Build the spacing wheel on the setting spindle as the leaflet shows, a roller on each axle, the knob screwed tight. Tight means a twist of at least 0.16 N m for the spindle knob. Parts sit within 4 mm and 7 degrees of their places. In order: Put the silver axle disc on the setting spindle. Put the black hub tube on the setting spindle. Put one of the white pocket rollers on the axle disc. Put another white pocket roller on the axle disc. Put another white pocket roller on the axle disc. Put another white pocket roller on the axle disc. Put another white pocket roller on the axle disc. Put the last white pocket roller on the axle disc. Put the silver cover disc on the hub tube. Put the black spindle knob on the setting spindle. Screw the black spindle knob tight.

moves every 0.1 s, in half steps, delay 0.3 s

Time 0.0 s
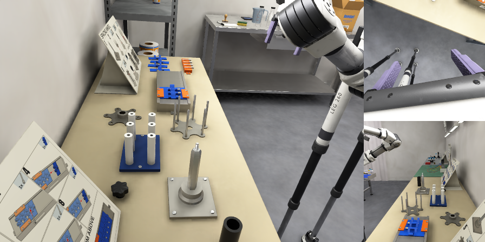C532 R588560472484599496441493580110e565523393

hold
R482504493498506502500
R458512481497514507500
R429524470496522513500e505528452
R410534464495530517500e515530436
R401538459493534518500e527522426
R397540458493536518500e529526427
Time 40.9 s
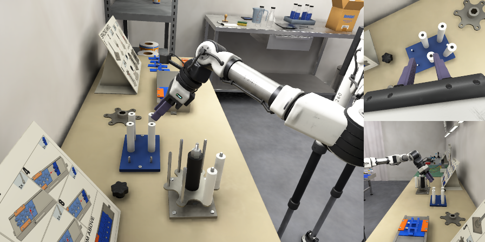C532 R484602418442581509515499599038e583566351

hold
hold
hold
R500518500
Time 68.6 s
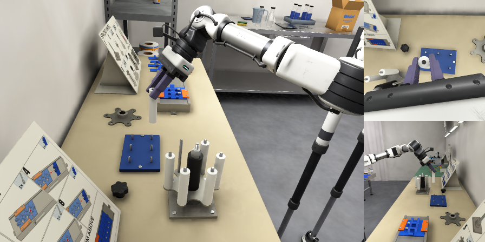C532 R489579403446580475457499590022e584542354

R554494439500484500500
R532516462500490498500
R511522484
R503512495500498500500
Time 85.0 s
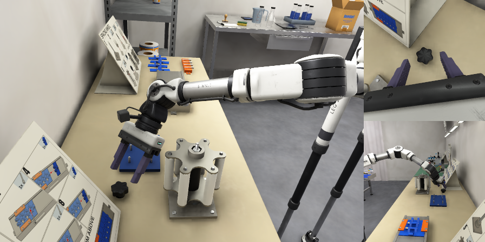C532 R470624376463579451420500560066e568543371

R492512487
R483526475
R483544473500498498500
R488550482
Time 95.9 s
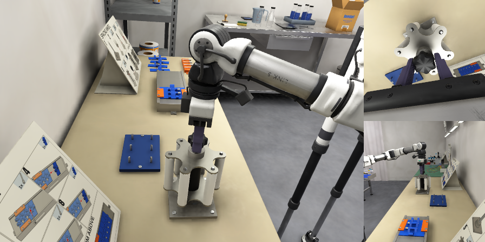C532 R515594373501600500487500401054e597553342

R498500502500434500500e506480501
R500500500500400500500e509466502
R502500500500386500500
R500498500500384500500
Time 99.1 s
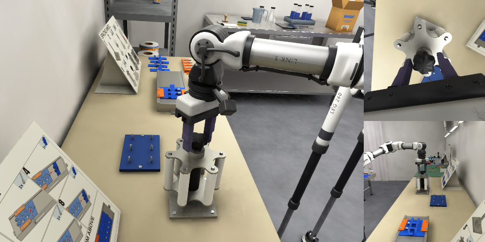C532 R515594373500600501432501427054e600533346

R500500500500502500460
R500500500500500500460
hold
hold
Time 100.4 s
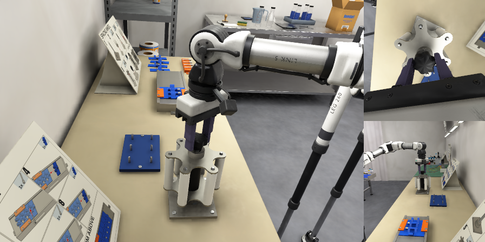C532 R515594373501600501409501458043e600536345

R500500500500618500500e497530492
R500500500500618500500
R500500500500616500500
R500500500500616502500
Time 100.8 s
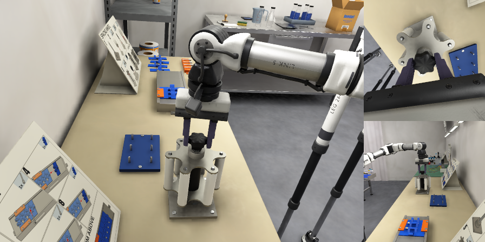C532 R515594373501600501408501538043e599541344

R500500500500616500500
R500500500500616500500
R500500500502618500500
R500500500502618500500
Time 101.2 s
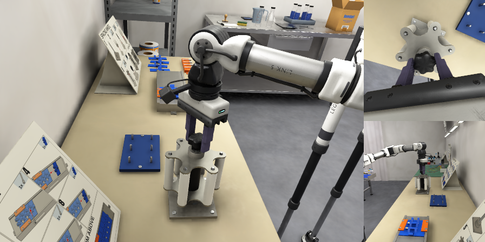C532 R515594373501600500464500593043e599545343

R500500498500616500500
R500500498500616500500
R500500498502618500500
R500500498502618500500
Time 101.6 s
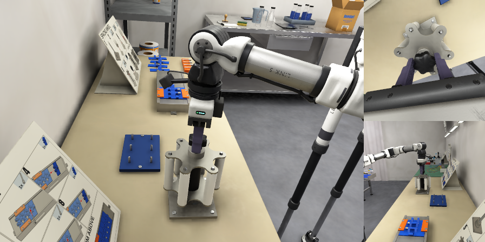C532 R515594373501600500534499594043e598548343

R500500498500616500500e498518498
R500500498500616500500e498506500
R500500498500616500500e500488502
R500500498500616500500
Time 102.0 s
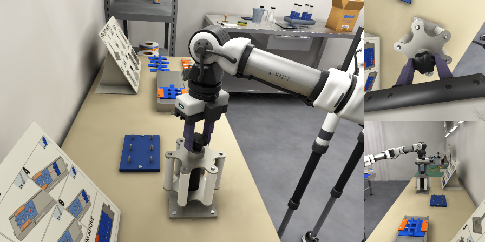C532 R515594373501600500592499540043e598551342

R500500498500618500500
R500500498500618500500
R500500498500616500500
R500500498500616500500
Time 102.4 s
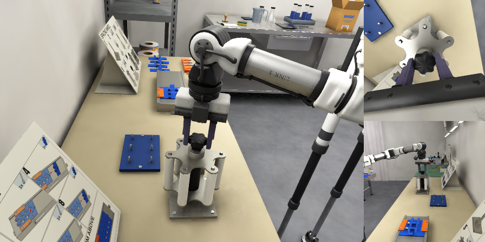C532 R515594373501600501588500452043e598550342

R500500498500618500500
R500500498500618500500
R500500498500592500500
R500500498500548500500
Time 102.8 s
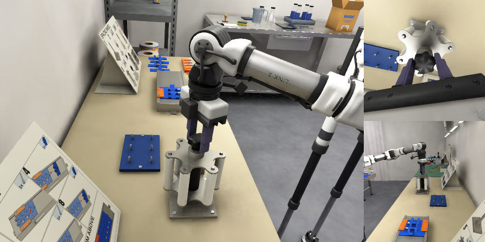C532 R515594373501600501525501403043e597553342

R500500498500514500500
hold
hold
R500500498500500500512
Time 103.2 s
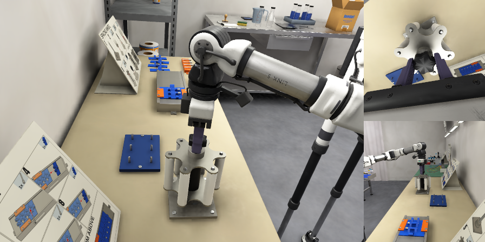C532 R515594373501600501483501401043e597554342

hold
hold
hold
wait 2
R500500502500474500500
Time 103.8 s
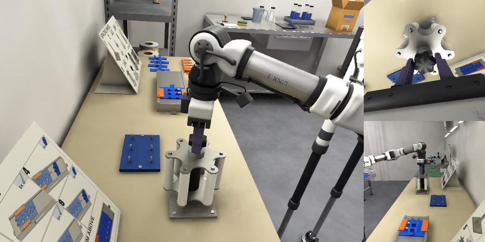C532 R515594373501600501483501401055e597554342

R500500502500432500500
R500500500500398500500e505462503
R500500500500386500500
R500500500500384500500
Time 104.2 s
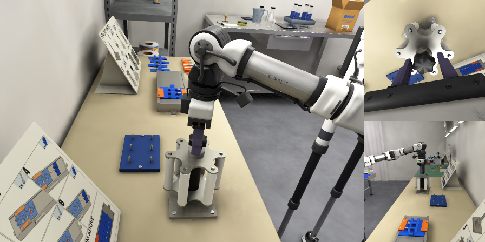C532 R515594373501600501494501400055e597553342

R500502500500382500500
R500500498500382500500
R500498500500382500500
R500498500502384500500
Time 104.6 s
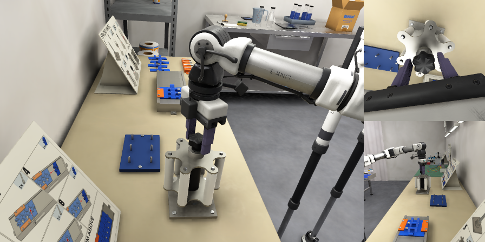C532 R515594373501600501567500425055e598547343

R500500500502384500500
R500502500500384500500
R500500500500384500500
R500498500500384500500e501486504
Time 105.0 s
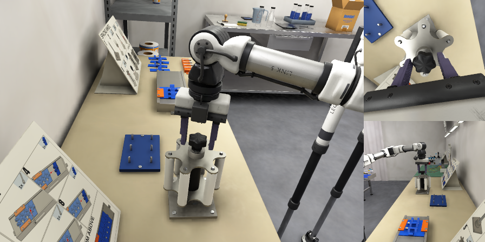C532 R515594373501600501600499498055e599543343

R500500500500382500500
R500500500500382500500
R500500500500384500500
R500500500500384500500
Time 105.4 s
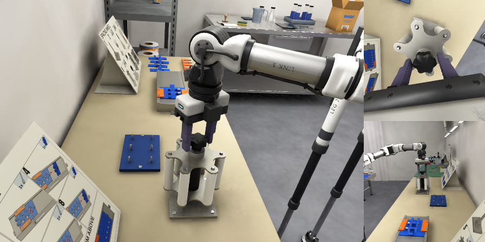C532 R515594373501600501570499571055e600540344

R500500500500384500500
R500500500500382500500e501488504
R500500500500382500500
R500500500500384500500e499510496
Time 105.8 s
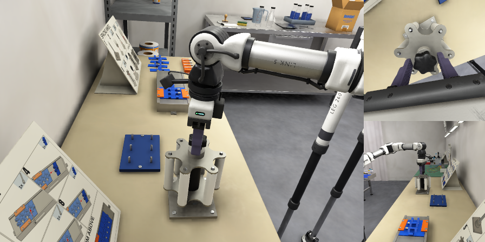C532 R515594373501600501497499600055e600535345

R500498500500384500500
R500500500500384500500e500506498
R500500500500382500500e498506498
R500500502500384500500
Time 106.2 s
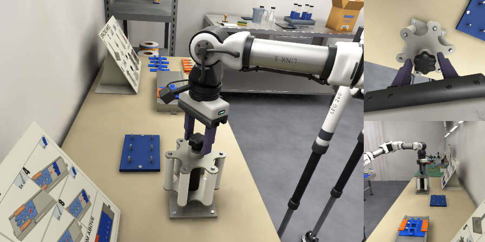C532 R515594373501600501419500558055e600535345

R500500500500384500500e501488504
R500500500500384500500e498502500
R500500500502382500500
R500500500502406500500
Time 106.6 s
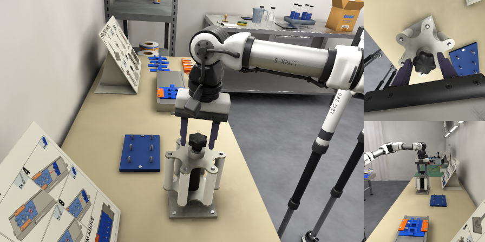C532 R515594373500600501402501481055e600534345

R500500500500450500500
hold
R500500500
R500500498500500498460
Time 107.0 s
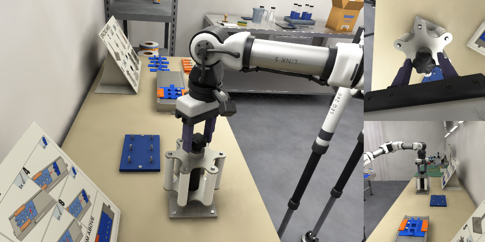C532 R515594373500600501432501427055e601533346

R500500500500500500460
R500500500500500500460
R500500500500500500460
R500500498500500500490
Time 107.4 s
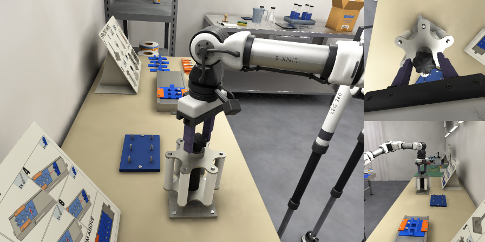C532 R515594373501600501432501427051e600533346

R500500500500500500490
R500500498500526500490e497512496
R500500498500568500500
R500500498500602500500
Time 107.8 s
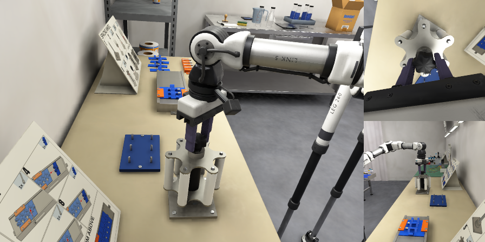C532 R515594373500600501431501427043e601533346

R500500498500614500500
R500500498500618500500
R500500498500618500500
R500500498500618500500
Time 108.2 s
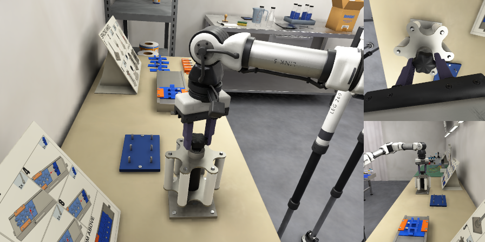C532 R515594373501600501401501487043e600537345

R500500498500616500500
R500500498500618500500
R500500498500618500500e497526494
R500500498500618502500
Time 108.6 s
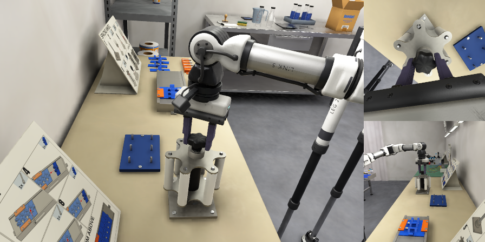C532 R515594373501600501417500555043e599542343

R500500498500616502500
R500500498500616500500
R500500498500616500500
R500500498500618502500
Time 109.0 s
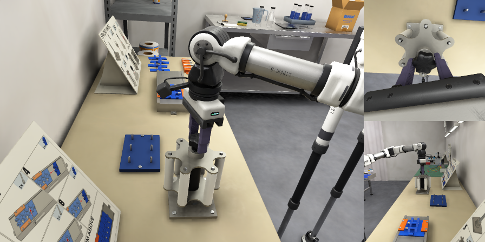C532 R515594373501600501484499599043e598546343

R500500498500618502500
R500500498500616500500
R500500500500616500500
R500500500500616500500
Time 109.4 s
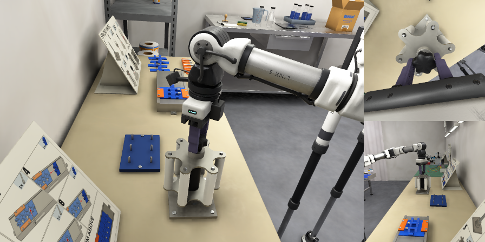C532 R515594373501600501561499580043e598549342

R500500498500618500500
R500500498500618500500e504494499
R500500500500618500500
R500500500500616500500
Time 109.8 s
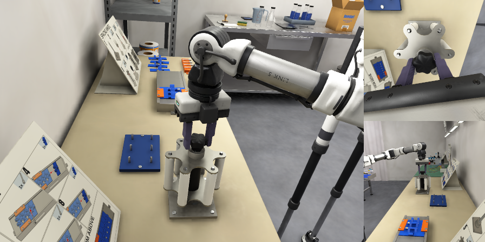C532 R515595373501600501600499500043e598551342

R500500500500616500500
R500500500500616500500
R500500500500618500500
R500500498500618500500
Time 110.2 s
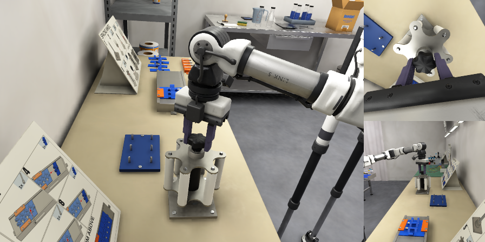C532 R515595373501600500569500428043e597551342

R500500498500618500500
R500500498500592500500
R500500500500550500500
hold
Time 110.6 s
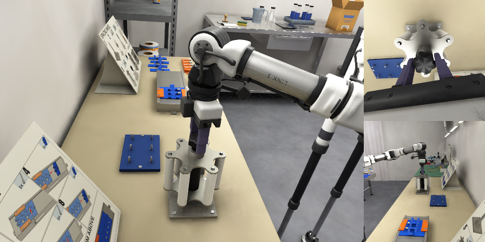C532 R515595373501600500495500400043e597553342

hold
hold
R500500498502500500512
hold
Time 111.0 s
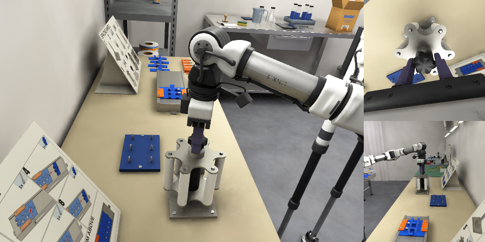C532 R515595373501600501483501402043e597554342

hold
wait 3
R500500502500474500500
R500500502500432500500
R500500500500398500500
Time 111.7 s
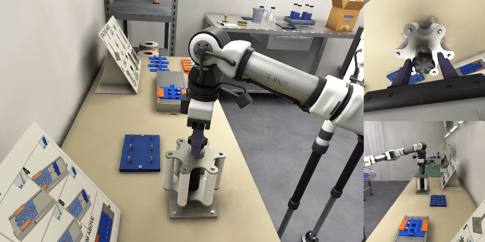C532 R515595373501600501483501401055e597554342

R500500500500386500500
R500500500500384500500
R500500500500382500500
R500500500500382500500
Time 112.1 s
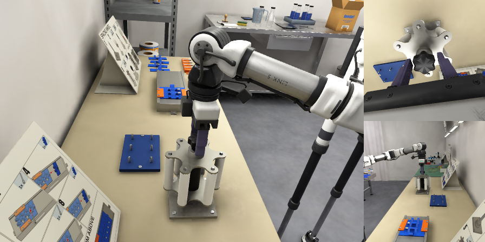C532 R515595373500600501541501409055e597552342

R502500500500382500500
R502500500500384500500
R500500500502384500500
R500500500502384500500
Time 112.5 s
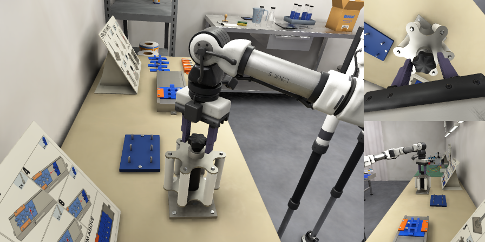C532 R515595373500600500595500468055e598549342

R500500498500382500500
R500500500500382500500
R500500500500384500500
R500498500500384500500
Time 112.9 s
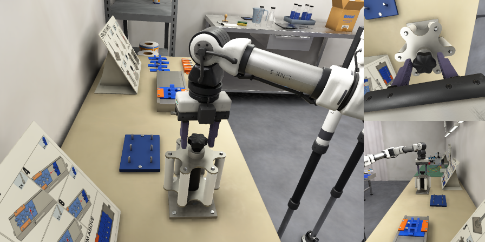C532 R515595373501600501588499547055e599546343

R500500500500384500500
R500500500500384500500
R500500500500384500500e503486504
R500500500500382500500
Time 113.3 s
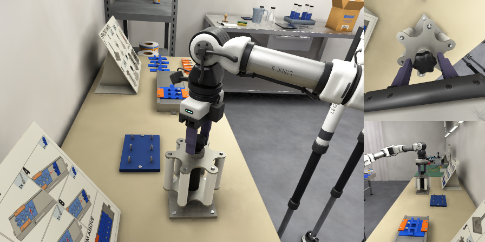C532 R515595373501600501527499596055e599542343

R500500500500382500500
R500498500500384500500
R500500500500384500500
R500500500500384500500
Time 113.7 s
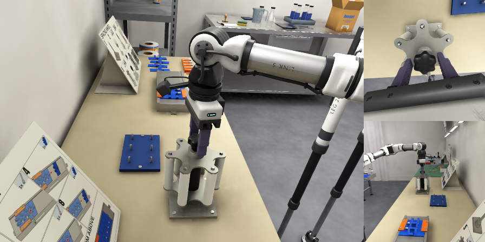C532 R515595373501600501457500590055e600538344

R500500500500382500500e500500500
R500498500500382500500
R500500500500384500500
R500500500500384500500e501478508
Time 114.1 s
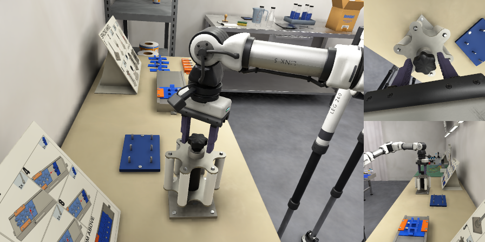C532 R515595373501600500402501521055e600534345

R500500502500384500500
R500500500500408500500
R500500500500450500500
hold
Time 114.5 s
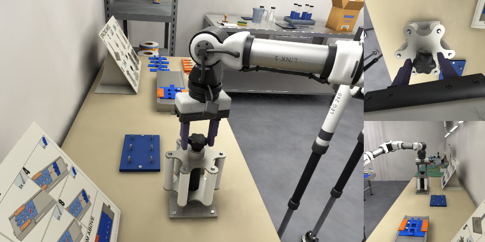C532 R515595373501600501412501452055e601531347

R500500500
R500500500500502500460
R500500500500500500460
R500500500500500500460
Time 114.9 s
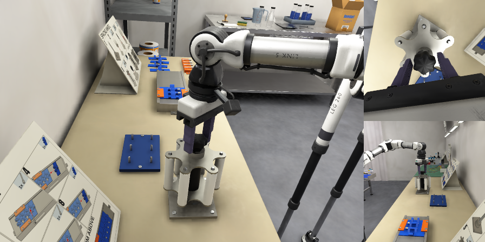C532 R515595373501600501432501427055e601530347

hold
R500500500500500500460
R500500500500500500490
R500500500500526500490
R500500500500568500490
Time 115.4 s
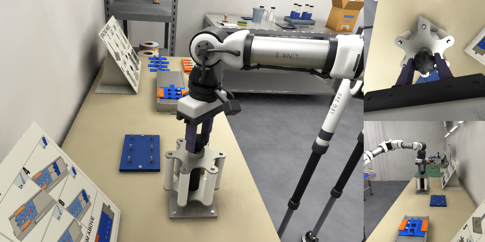C532 R515595373501600501432501427042e601530347

R500500500500602500500
R500500500500614500500
R500500500500616500500
R500500500500618500500
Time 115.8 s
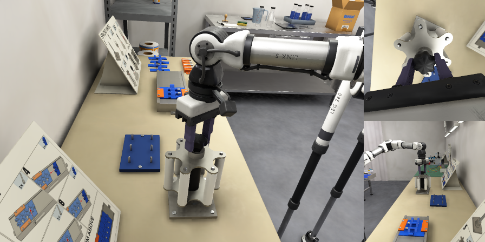C532 R515595373501600501414501450042e601532346

R500500500500618500500
R500500500500616500500
R500500500500616500500
R500500500500618500500e495530493
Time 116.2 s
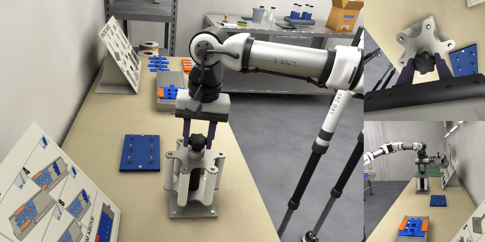C532 R515595373501600501407500538042e600537344

R500500500500618500500
R500500500500616500500
R500500500500616500500
R500500500500616500500
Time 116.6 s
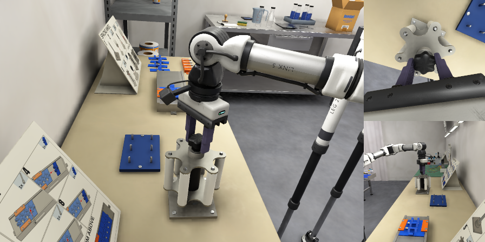C532 R515595373501600501455500589042e599543343

R500500498500618500500
R500500498500618500500
R500500498500616500500
R500500498500616502500
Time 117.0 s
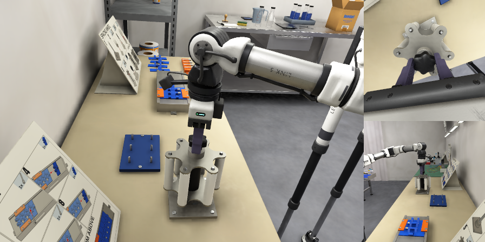C532 R515595373501600501543499590042e598546343

R500500498500618502500
R500500498500618500500
R500500498500616500500
R500500498500616502500
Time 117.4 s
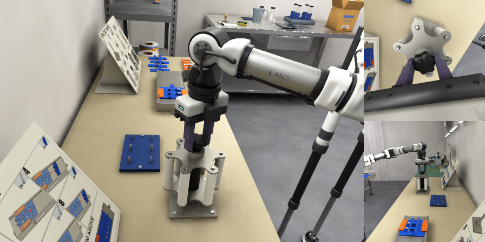C532 R515595373501600501592499540042e598549342

R500500498500616502500
R500500498500618502500e500498500
R500500498500618502500e506490499
R500500498500616502500
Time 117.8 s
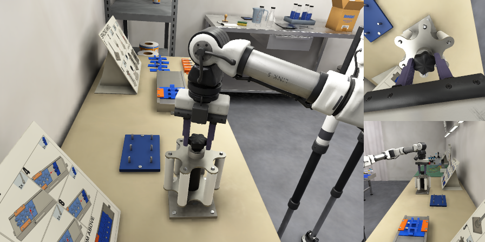C532 R515595373501600501592499461042e597552342

R500500498500616500500
R500500498502616500500
R500500498502594500500
R500500498502550500500
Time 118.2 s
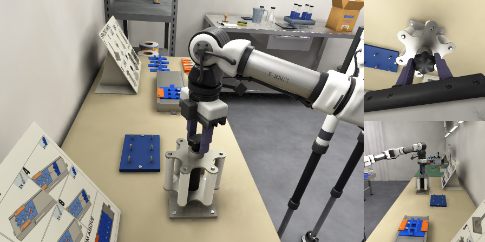C532 R515595373501600500535500406042e598551342

hold
hold
hold
R500500498500500500512
